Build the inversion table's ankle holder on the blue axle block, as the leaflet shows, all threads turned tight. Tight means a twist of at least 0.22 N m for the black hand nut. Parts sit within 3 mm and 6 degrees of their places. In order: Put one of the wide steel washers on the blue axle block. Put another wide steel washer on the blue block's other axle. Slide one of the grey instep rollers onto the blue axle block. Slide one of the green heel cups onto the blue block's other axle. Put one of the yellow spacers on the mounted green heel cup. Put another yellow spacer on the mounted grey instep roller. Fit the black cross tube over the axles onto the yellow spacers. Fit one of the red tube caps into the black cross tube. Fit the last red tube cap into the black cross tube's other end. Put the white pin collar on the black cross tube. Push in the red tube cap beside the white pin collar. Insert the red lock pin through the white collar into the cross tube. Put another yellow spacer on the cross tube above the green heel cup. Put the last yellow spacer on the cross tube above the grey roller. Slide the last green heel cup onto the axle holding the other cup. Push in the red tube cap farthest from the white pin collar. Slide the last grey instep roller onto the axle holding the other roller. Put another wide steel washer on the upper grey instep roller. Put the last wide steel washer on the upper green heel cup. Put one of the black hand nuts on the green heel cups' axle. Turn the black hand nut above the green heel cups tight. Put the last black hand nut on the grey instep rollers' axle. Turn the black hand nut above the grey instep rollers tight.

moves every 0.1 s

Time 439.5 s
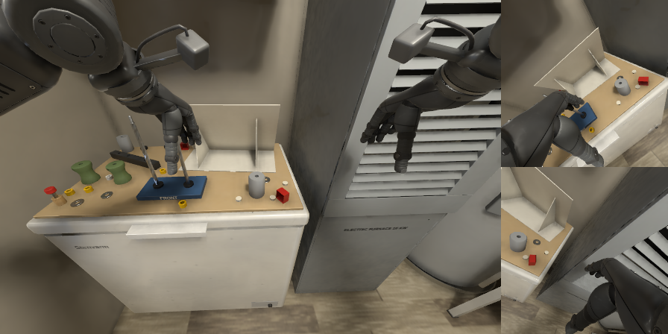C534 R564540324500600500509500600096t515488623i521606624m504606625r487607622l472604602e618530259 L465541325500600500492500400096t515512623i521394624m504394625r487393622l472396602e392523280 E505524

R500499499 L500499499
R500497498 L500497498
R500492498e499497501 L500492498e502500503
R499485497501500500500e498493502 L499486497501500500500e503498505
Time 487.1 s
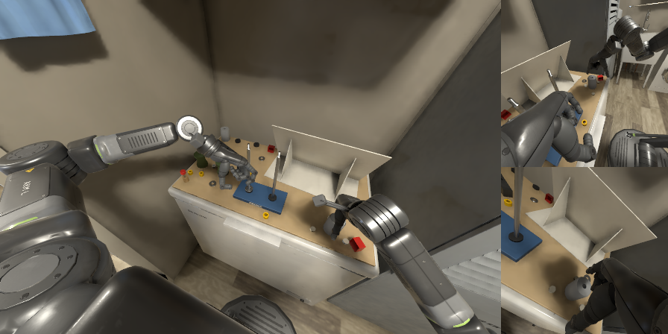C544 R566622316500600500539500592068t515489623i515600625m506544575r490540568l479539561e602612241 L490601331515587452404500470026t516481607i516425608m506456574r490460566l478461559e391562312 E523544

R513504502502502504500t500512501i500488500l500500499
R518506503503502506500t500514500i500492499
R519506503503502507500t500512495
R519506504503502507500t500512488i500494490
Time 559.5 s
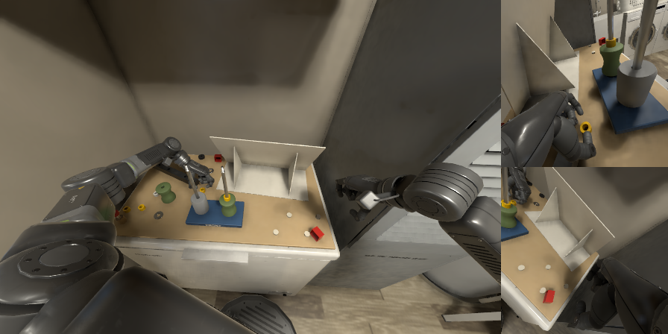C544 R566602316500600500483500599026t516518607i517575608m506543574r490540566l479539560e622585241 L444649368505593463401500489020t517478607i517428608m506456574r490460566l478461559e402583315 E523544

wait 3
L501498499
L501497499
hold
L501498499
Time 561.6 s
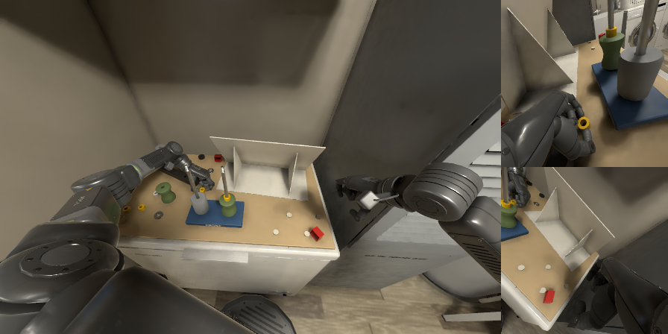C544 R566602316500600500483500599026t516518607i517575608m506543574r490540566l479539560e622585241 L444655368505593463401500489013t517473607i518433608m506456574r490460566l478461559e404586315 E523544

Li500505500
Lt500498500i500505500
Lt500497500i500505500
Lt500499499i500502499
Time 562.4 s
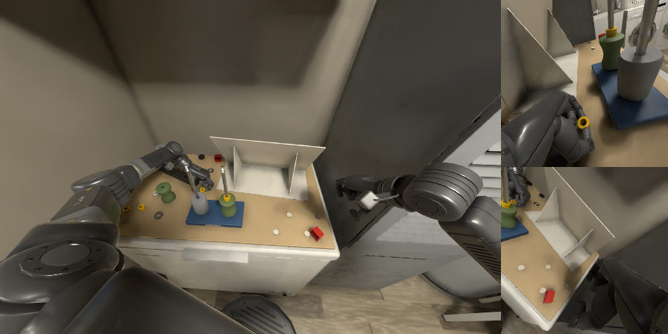C544 R566602316500600500483500599026t516518607i517575608m506543574r490540566l479539560e622585241 L444655368505593463401500489009t518471606i518438608m506456571r490460563l479460557e404586315 E523544

Lm500500497r500500497l500500498
Li501511495m500500497r500500497l500500498
Lm500500497r500500497l500500498
hold
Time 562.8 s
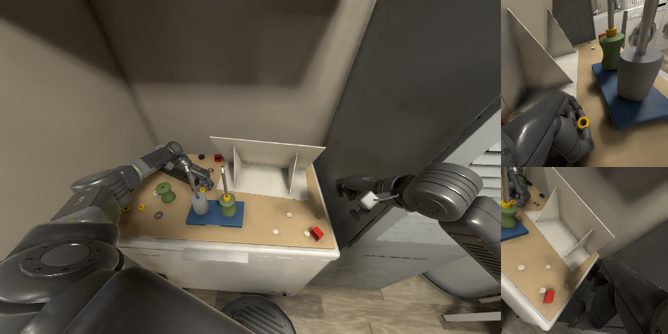C544 R566602316500600500483500599026t516518607i517575608m506543574r490540566l479539560e622585241 L444655368505593463401500489009t518470607i518437608m506456567r490460560l479460554e404586315 E523544

Lm500500497r500499497l500499498e502505499
Le503510497
Lm500500497l500499498e504513496
Le504513496
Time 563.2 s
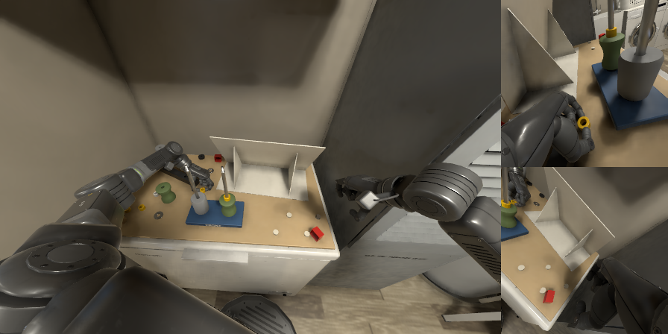C544 R566602316500600500483500599026t516518607i517575608m506543574r490540566l479539560e622585241 L444655368505593463401500489009t518470607i518437608m506456564r490459557l478459552e405589314 E523544

Lm500499498r499499499l500499498e506513496
Le507513496
Le508513497
Lr500498499e508514497
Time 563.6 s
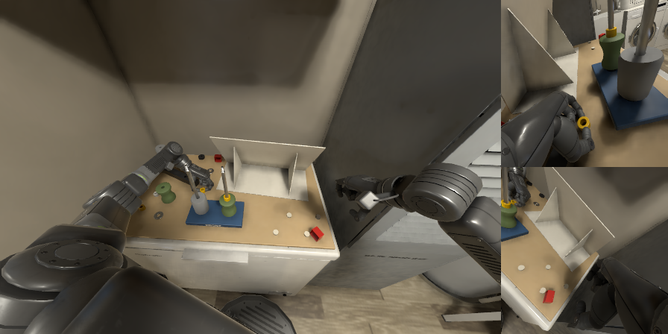C544 R566602316500600500483500599026t516518607i517575608m506543574r490540566l479539560e622585241 L444655368505593463401500489009t518470607i518437608m506455563r490458556l478458551e408595312 E523544

Le508512497
hold
hold
hold
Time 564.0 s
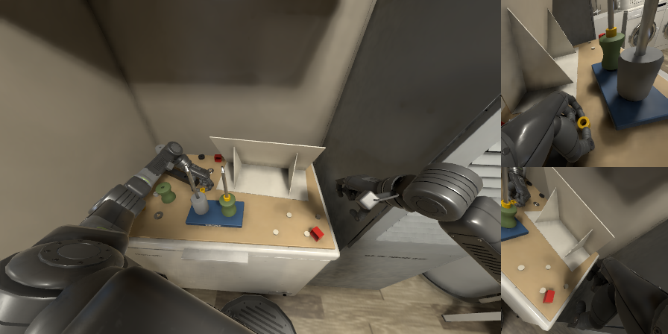C544 R566602316500600500483500599026t516518607i517575608m506543574r490540566l479539560e622585241 L444655368505593463401500489009t518470607i518437608m506455563r490457556l478458550e410598312 E523544

L501492499
L500485498
L500475496500498500500
L500467492500494500500
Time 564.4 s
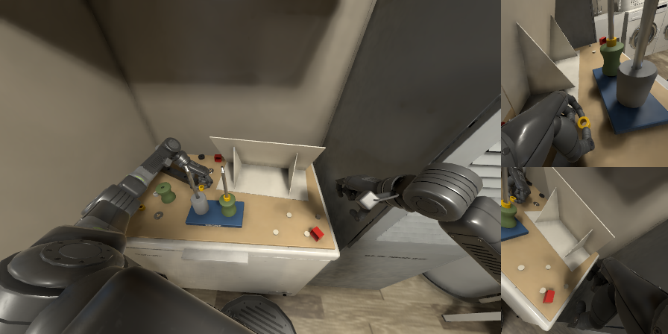C544 R566602316500600500483500599026t516518607i517575608m506543574r490540566l479539560e622585241 L444649367505593463401500488009t518470607i518437608m506455563r490457556l478458550e407597310 E523544

L500458486500490500500
L499453481500487500500
L499450479500485500500
L500449479500485500500
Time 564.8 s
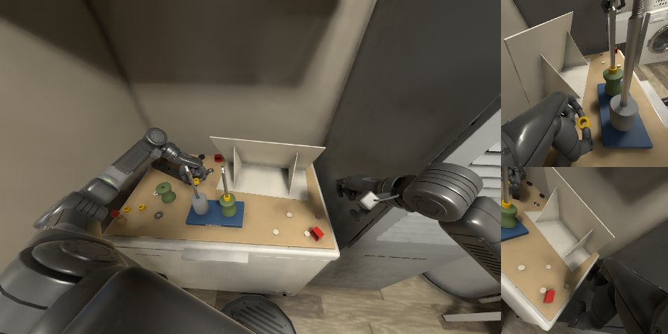C544 R566602316500600500483500599026t516518607i517575608m506543574r490540566l479539560e622585241 L444628360512593465405500468009t518470607i518437608m506455563r490457556l478458550e393591301 E523544

L500450479500485500500
L500449479500485500500
L501450478499485499500
L501451479499485499500e484487478
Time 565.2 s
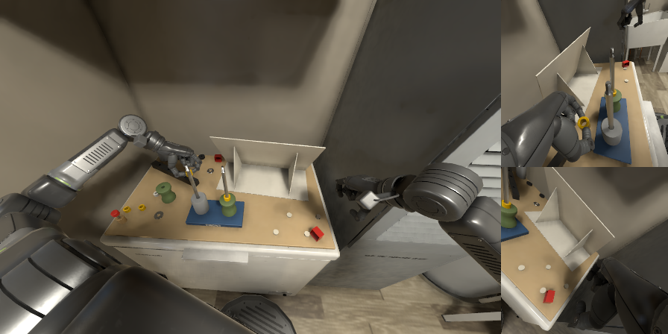C544 R566602316500600500483500599026t516518607i517575608m506543574r490540566l479539560e622585241 L444607352519593468415500448009t518470607i518437608m506455563r490457556l478458550e380579290 E523544

L501451479499485500500e492501482
L500451480500485500500e496506486
L504454482500486500500
L509460485499488500500
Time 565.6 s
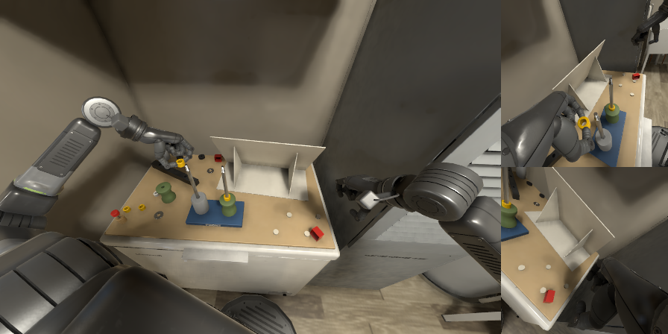C544 R566602316500600500483500599026t516518607i517575608m506543574r490540566l479539560e622585241 L445590345525593473426500433009t518470607i518437608m506455563r490457556l478458550e378580284 E523544

L514475493499493500500
L516487499
L512496501
L505498501
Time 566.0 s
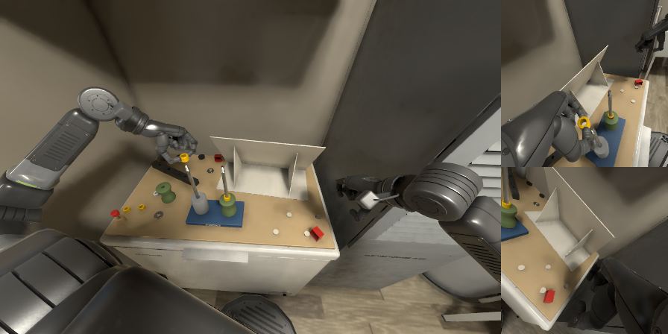C544 R566602316500600500483500599026t516518607i517575608m506543574r490540566l479539560e622585241 L450583343526593474430500428009t518470607i518437608m506455563r490457556l478458550e377575286 E523544

L501500500500499500500
hold
L501499499
hold
L502499497
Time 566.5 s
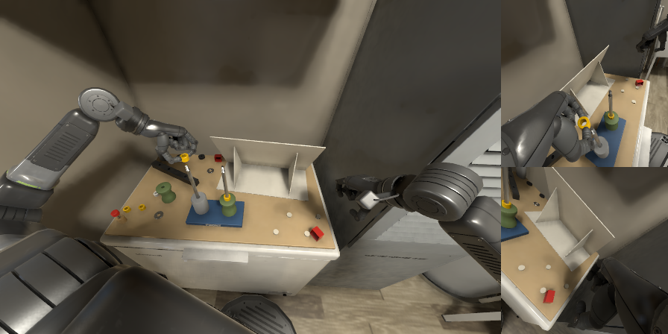C544 R566602316500600500483500599026t516518607i517575608m506543574r490540566l479539560e622585241 L450583344527593474431500427009t518470607i518437608m506455563r490457556l478458550e377576286 E523544

L502500495501500500500
L502501494
L502501494501500500500
L501500494501500500500
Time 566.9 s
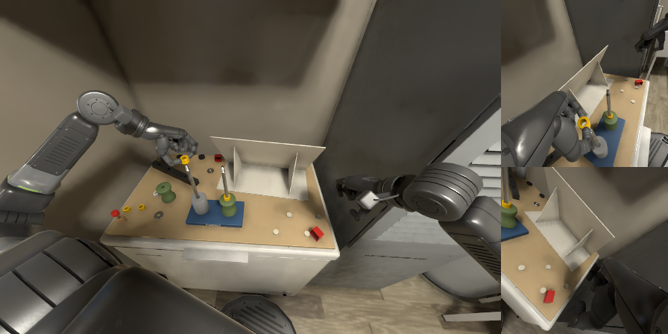C544 R566602316500600500483500599026t516518607i517575608m506543574r490540566l479539560e622585241 L451584342527593475431501427009t518470607i518437608m506455563r490457556l478458550e378578285 E523544

L501500495501500500500
L502502496
L502503498
L501504499
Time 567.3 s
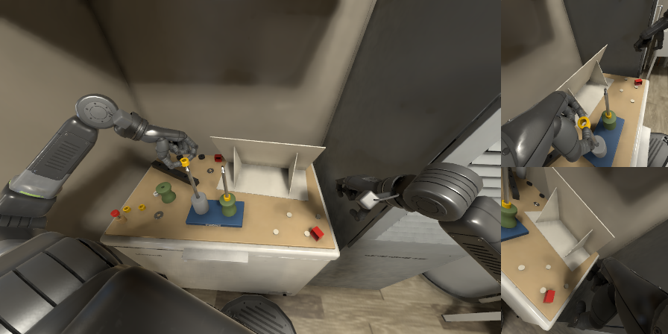C544 R566602316500600500483500599026t516518607i517575608m506543574r490540566l479539560e622585241 L451585340527593476431501427009t518470607i518437608m506455563r490457556l478458550e378580284 E523544

L501504500
L501505500
L501504499
L501504499
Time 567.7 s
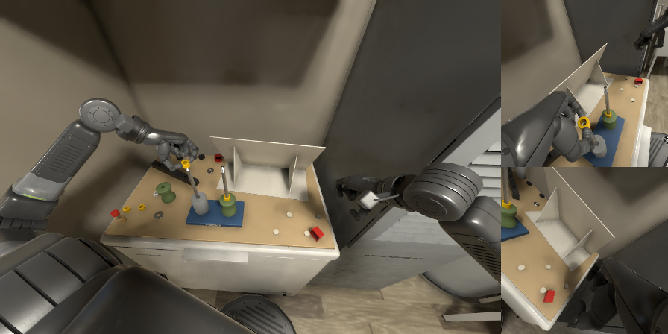C544 R566602316500600500483500599026t516518607i517575608m506543574r490540566l479539560e622585241 L451587341527593476431501427009t518470607i518437608m506455563r490457556l478458550e378582283 E523544

L501504499
L501505499
L501504499
L501504499
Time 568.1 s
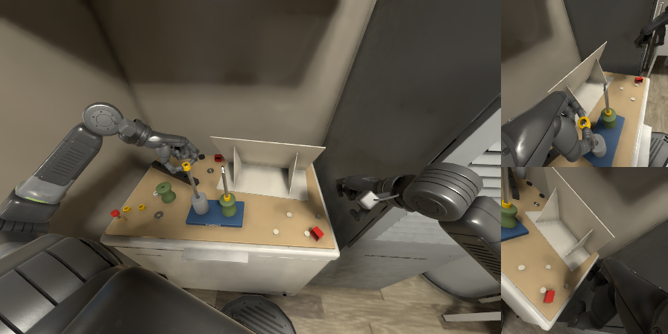C544 R566602316500600500483500599026t516518607i517575608m506543574r490540566l479539560e622585241 L451590340527593476431501427009t518470607i518437608m506455563r490457556l478458550e378583282 E523544

L501504499
L501503500
L501502500
hold
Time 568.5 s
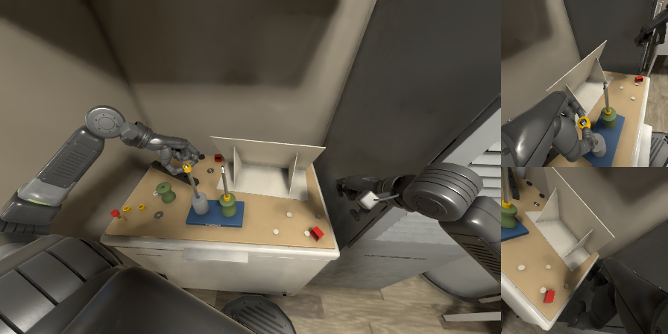C544 R566602316500600500483500599026t516518607i517575608m506543574r490540566l479539560e622585241 L451591341527593476431501427009t518470607i518437608m506455563r490457556l478458550e379584282 E523544

hold
hold
L501507499
L501517499
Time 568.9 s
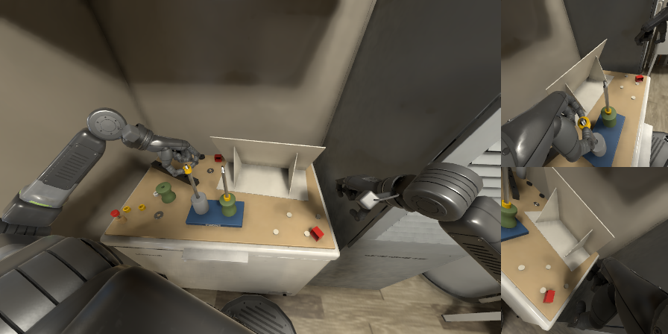C544 R566602316500600500483500599026t516518607i517575608m506543574r490540566l479539560e622585241 L451594341527593476431501427009t518470607i518437608m506455563r490457556l478458550e379585281 E523544

L501526499
L501531499
L501533499
L501533500t499492496
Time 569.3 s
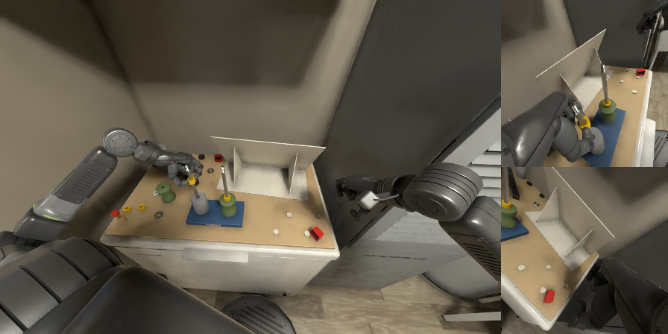C544 R566602316500600500483500599026t516518607i517575608m506543574r490540566l479539560e622585241 L451607340527593476431501427009t518470607i518437608m506455563r490457556l478458550e380591277 E523544

L501533500e502511487
L501533499
L501531499
L501529500
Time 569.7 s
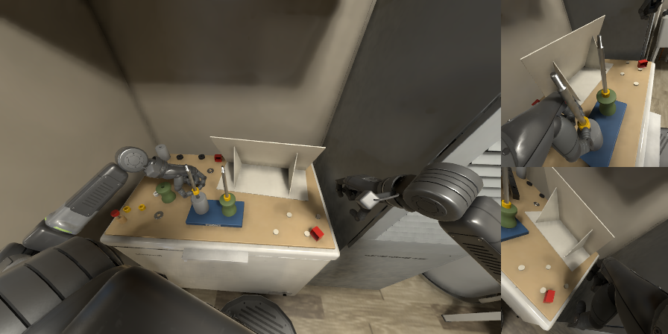C544 R566602316500600500483500599026t516518607i517575608m506543574r490540566l479539560e622585242 L451621340527593476431501428009t516470607i518437608m506455563r490457556l478458550e382596272 E523544

L501521500
L500513499
L501505499
L501501500
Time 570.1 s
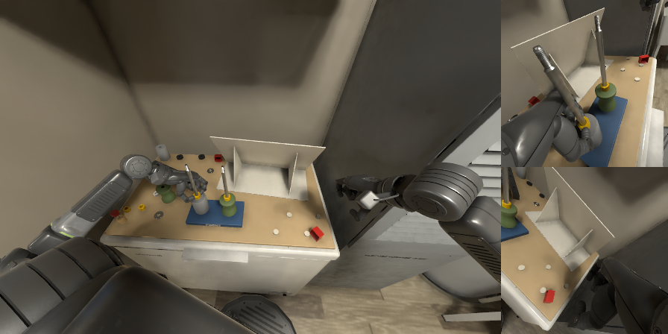C544 R566602316500600500483500599026t516518607i517575608m506543574r490540566l479539560e622585242 L451626340527593476431501427009t516470607i518437608m506455563r490457556l478458550e383598270 E523544

L501499500
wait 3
L501499500t501492497i502512494
hold
hold
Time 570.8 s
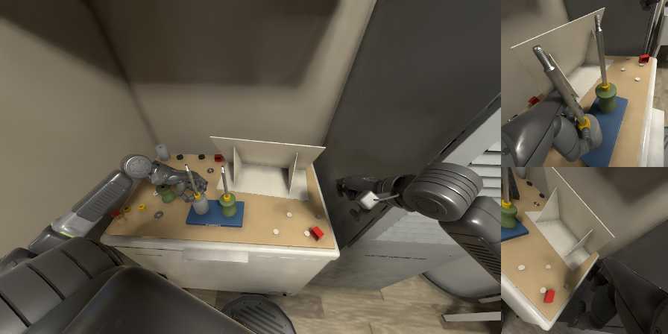C544 R566602316500600500483500599026t516518607i517575608m506543574r490540566l479539560e622585242 L451626341527593476431501427009t517470607i518438608m506455563r490457556l478458550e383598270 E523544

Lt500496498i501506497
L500499500t499500500i500499500
Lt500501500
Lt500502500i500498500
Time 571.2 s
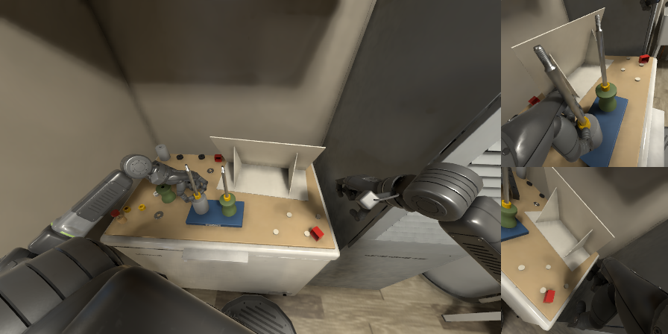C544 R566602316500600500483500599026t516518607i517575608m506543574r490540566l479539560e622585242 L451626341527593476431501427010t516471607i518436609m506455563r490457556l478458550e383598270 E523544

Lt500503500i500498500
Lt500503500i500497500
Lt499507501i499493499m500501504r500502504l500502503
Lt500504499m500501506r500501503l500501503
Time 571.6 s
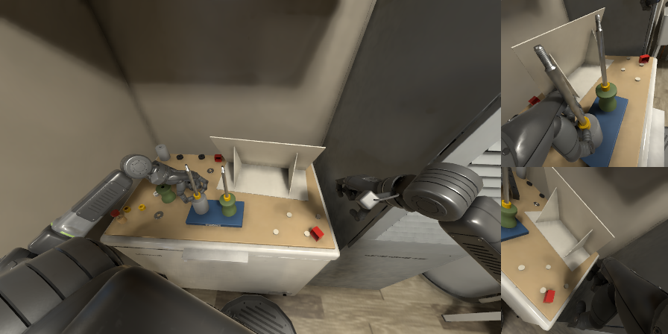C544 R566602316500600500483500599026t516518607i517575608m506543574r490540566l479539560e622585242 L451626341527593476431501427017t516475607i517432608m506456563r490457557l478459551e383598270 E523544

Lm500500506r500502507l501502506
Li500499500m500500506r500500504
Lm500500506r500500504l500500502
Lr500500502l500500502
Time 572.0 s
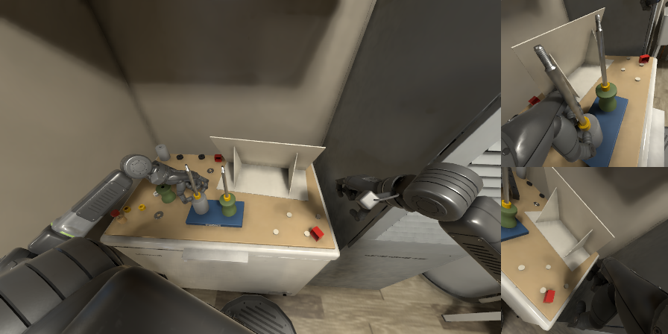C544 R566602316500600500483500599026t516518607i517575608m506543574r490540566l479539560e622585242 L451626341527593476431501427020t516478606i517428608m506456572r490458563l478460556e383598270 E523544

L500497501r500500502
L498493503
L496490505501500501500r500501501l500500502
L496490504r500501501
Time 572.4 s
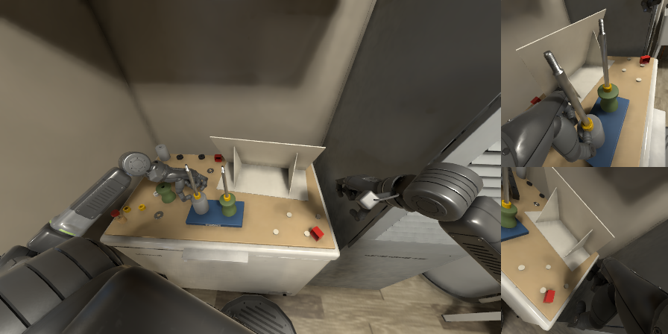C544 R566602316500600500483500599026t516518607i517575608m506543574r490540566l479539560e622585242 L450624342526594477431501427021t517478606i517428608m506456574r490459565l478461558e382597271 E523544

L497492503l501500501
Lr500500501
L500498500r500500501
hold
hold
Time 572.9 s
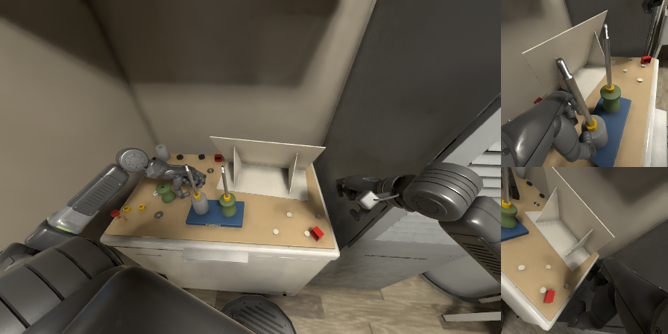C544 R566602316500600500483500599026t516518607i517575608m506543574r490540566l479539560e622585242 L449622343526594477431501427021t517478606i517428608m506456574r490460566l479460559e382596272 E523544

Lt500501501i500499502m500500501
Lt501505509i499492511m499500512r500501505l500501501
Lt502517517i501480517m499491532r499499525l501503513
Lt500527515i502473513m498463546r496473550l499491538
Lt500528507i504480505m499441537r497442548l493459547
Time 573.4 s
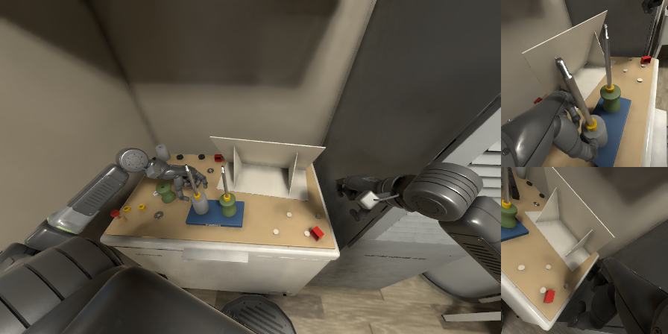C544 R566602316500600500483500599026t516518607i517575608m506543574r490540566l479539560e622585242 L449622343526594477431501427041t518489620i516412623m505453598r490461583l480464568e382596272 E523544

Lt499518500i502488499m499448517r499442528l491438529
Lt498508499i503495499m500472502r501466507l494449505
Lm500490499r501485498l499476494
Li501499500r500491498l501490495
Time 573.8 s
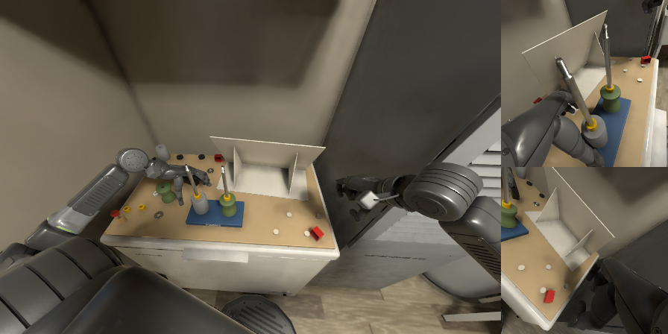C544 R566602316500600500483500599026t516518607i517575608m506543574r490540566l479539560e622585242 L449622343526594477431501427096t516512623i521395624m504395625r488400623l472403606e382596272 E523544

hold
Lt500497501i500502501m500501500r500499499l499496498
L497499504501499501500t500489501i500510501m500507500r500507500l500509504
L491499511504498504500t500484501i500511501m500512500r500512500l500509504
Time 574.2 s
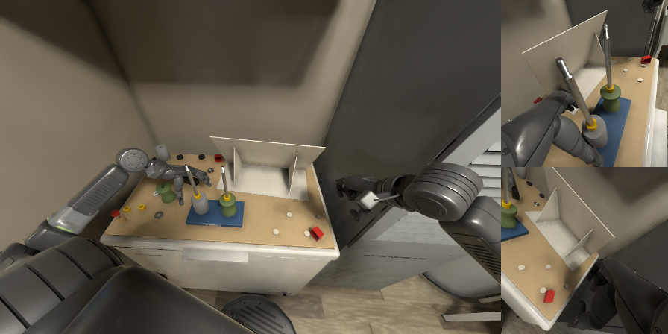C544 R566602316500600500483500599026t516518607i517575608m506543574r490540566l479539560e622585242 L448623343526594477432501427096t515508624i521398625m504396625r488397621l472400605e382596272 E523544

L483498520507498508500t500487500i500512500m500512500r500512500l500507503
L476498527509497511500t500488500i500511500m500512500r500512500l500507502
L472499532511496512500t499493500i500512500m500512500r500512500l500511502
L470499535512495513500t500493500i500510500m500512500r500511500
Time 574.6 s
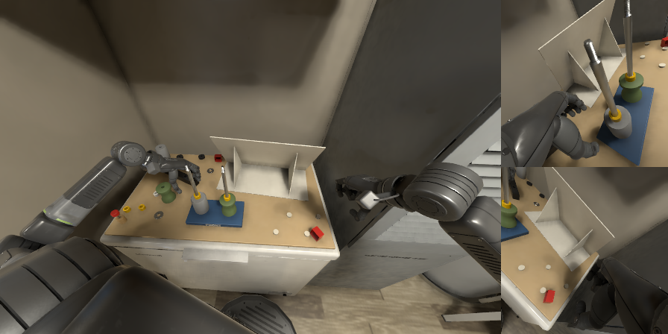C544 R566602316500600500483500599026t516518607i517575608m506543574r490540566l479539560e622585242 L440622353515598488434501425067t515493624i521412626m504410625r488411622l472410608e381593275 E523544

L469501536512495515500t500495500i500504500m500505500r500505500l500506500
L469505536512496515500t500496500i500503500m500505500r500503500
L469510536511496515500t500496500i500502500m500501500
L470515536511495515500t500499500m500502500
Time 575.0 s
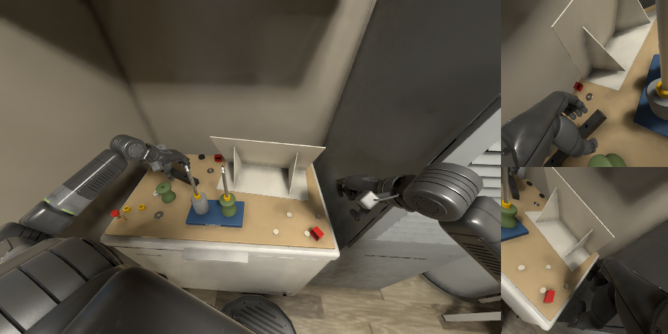C544 R566602316500600500483500599026t516518607i517575608m506543574r490540566l479539560e622585241 L424625371492599506440500420052t515486624i521420626m504420625r488419622l472418609e380588280 E523544

L470519535511495515500t500496500i500503500m500501500
L470523535511496515500t499500500i501500500
L471524534510496515500t500501500i500499500
L474523532510496514500t500501500
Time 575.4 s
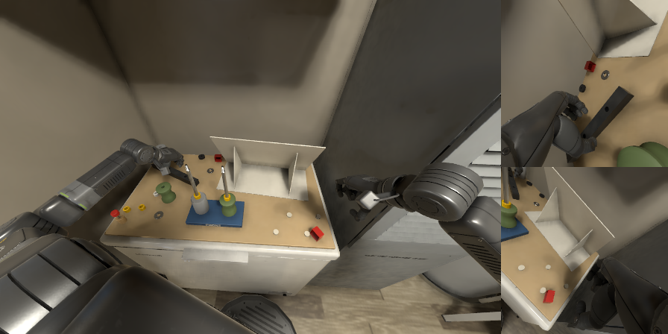C544 R566602316500600500483500599026t516518607i517575608m506543574r490540566l479539560e622585241 L411633384473595518444500417049t515485624i521422626m504420625r488420622l472418609e382589285 E523544

L478519527508496512500
L485514519506498509500
L492508511504499505500
L498503503
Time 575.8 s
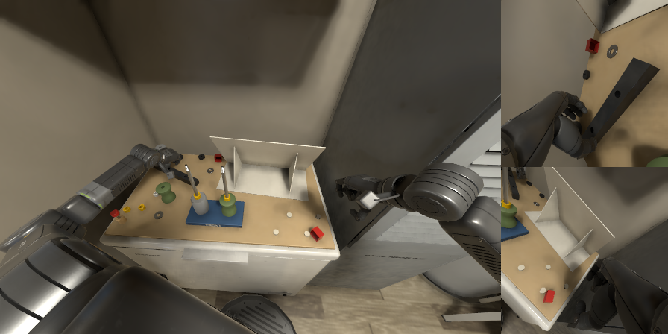C544 R566602316500600500483500599026t516518607i517575608m506543574r490540566l479539560e622585241 L402640395458587525448500415050t515485624i521421626m504420625r488420622l472418609e386593289 E523544

hold
hold
hold
hold
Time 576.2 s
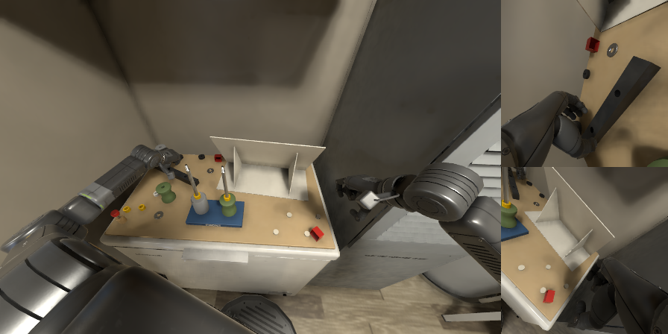C544 R566602316500600500483500599026t516518607i517575608m506543574r490540566l479539560e622585241 L402641395458587526448500415050t515485624i521421626m504420625r488420622l472418609e387593289 E523544

L501508499
L502517498
L502521498
L501518499
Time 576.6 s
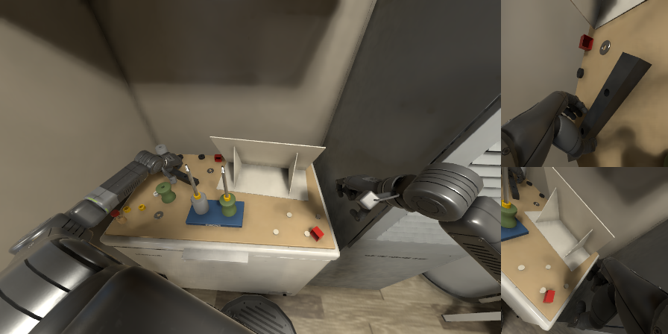C544 R566602316500600500483500599026t516518607i517575608m506543574r490540566l479539560e622585241 L402647395458587526448500415050t515485624i521421626m504420625r488420622l472418609e388596288 E523544

L501510499
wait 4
L500498499
hold
hold
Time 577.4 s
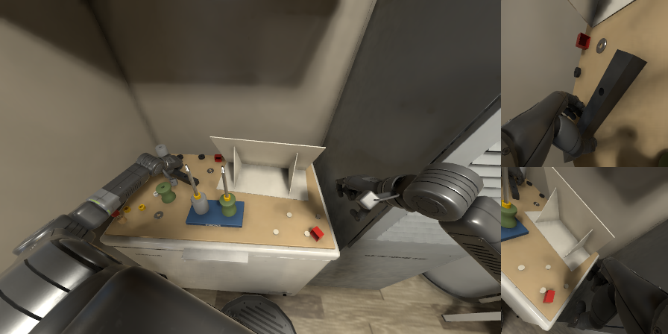C544 R566602316500600500483500599026t516518607i517575608m506543574r490540566l479539560e622585241 L402650395458587526448500415050t515485624i521421626m504420625r488420622l472418609e389598288 E523544

hold
Lt500495500i500505500m500505500r500505500l500507500
hold
Lt500495500i500505500m500505500r500505500l501506500
Lt500496500i500506500m500505500r500505500l501506500
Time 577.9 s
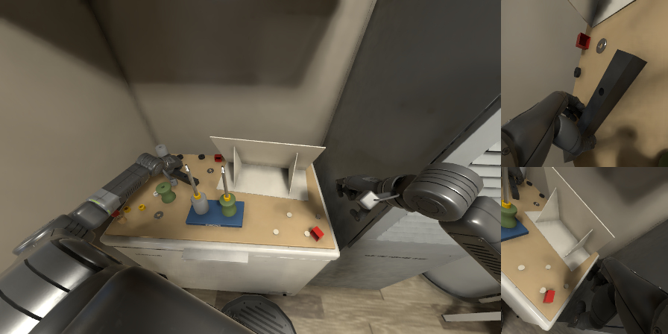C544 R566602316500600500483500599026t516518607i517575608m506543574r490540566l479539560e622585241 L402650395458587526448500415040t515480624i521426626m504426625r488425622l472425609e389598288 E523544

Lt500496500i500506500m500505500r500505500l500506500
Lt500496500i500506500m500505500r500505500l500505500
Lt500496500i500506500m500505500r500505500l500505500
Lt500496500i500506500m500505500r500505500l500505500
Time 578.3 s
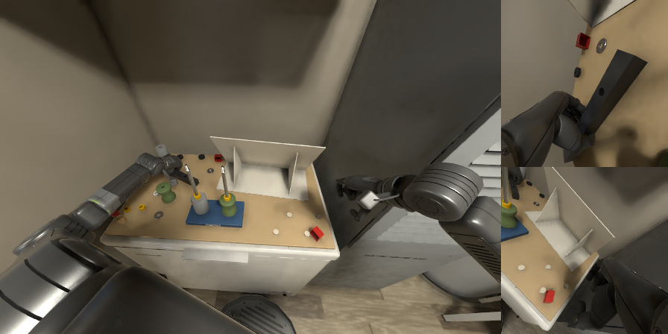C544 R566602316500600500483500599026t516518607i517575608m506543574r490540566l479539560e622585241 L402650395458587526448500415029t515476624i521432626m504432625r488432622l472433609e389598288 E523544

Lt500496500i500501500m500505500r500505500l500505500
Lt500501500m500505500r500505500l500505500
Lt501491498i500507498m500502499r500506500
Lt502475492i500516495m500505497
Lt504461484i499522493m500509496r500505498
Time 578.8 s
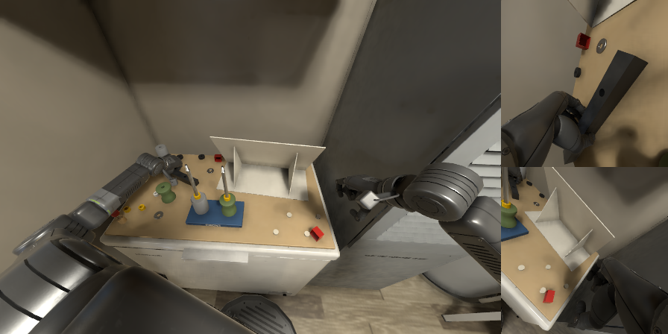C544 R566602316500600500483500599026t516518607i517575608m506543574r490540566l479539560e622585241 L402650395458587526448500415025t515475624i521435625m504435625r488437622l472438609e389598288 E523544

Lt505458482i499523492m500510496r500507498
Lt504459482i499524491m500511496
Lr501506498
Lr501507498
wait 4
L501500499
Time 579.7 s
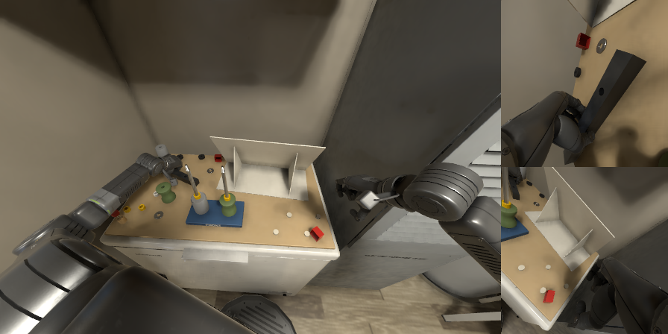C544 R566602316500600500483500599026t516518607i517575608m506543574r490540566l479539560e622585241 L402650395458587526448500415024t516474624i522435626m504435625r487437622l472438609e389598288 E523544

hold
hold
Le503504499
Le508512497
Le513519496
